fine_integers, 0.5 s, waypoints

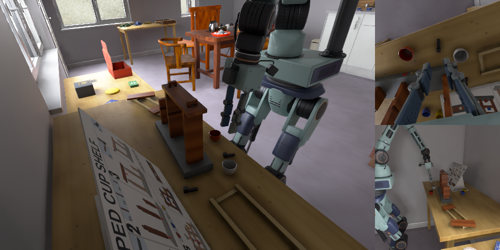R 454 148 129, 16 -7 -99, 13 99 -5, 29. Base. Camera 824 525 459, -43 -73 -54, -84 54 -5
45422,14823,12947,1825,29730,-835,2896,0,0,0

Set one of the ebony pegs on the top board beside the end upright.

46312,14730,9347,5724,29139,-462,2897,-1,1,0
